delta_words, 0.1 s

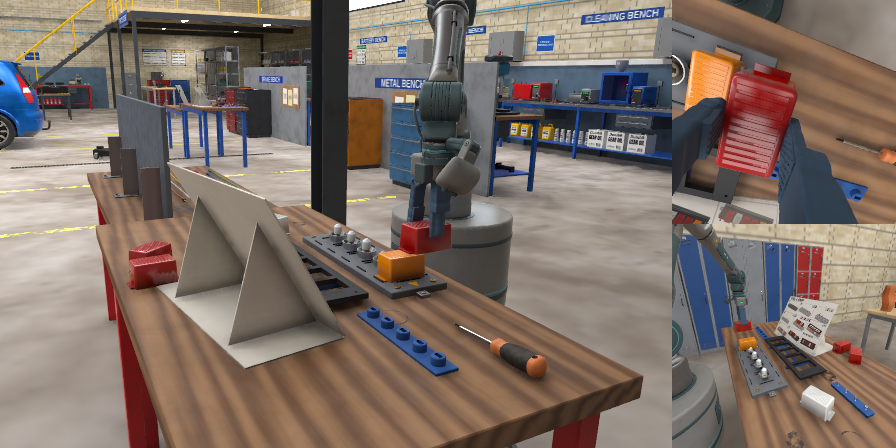R 198 295 1077, 0 100 -1, 49 -1 -87, 54. Base. Camera 1301, 0 25 97, 100 -1 0

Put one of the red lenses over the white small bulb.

R left 33 away 63 tipaway 1 cw 1 close 6 B500500500
